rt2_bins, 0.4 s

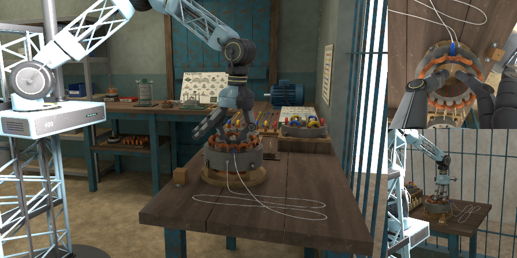R 754 181 141, -6 -2 -100, -94 -34 6, 11, tips 0 -19 176, 30 119 162, 0 16 178, -30 125 157. Base. Camera 1075 -780 406, -42 88 -22, 90 43 -3

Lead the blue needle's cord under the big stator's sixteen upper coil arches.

0 130 126 117 128 128 132 252 128 133 128 128 130 127 128 124 128 128 128 128 128 128 128
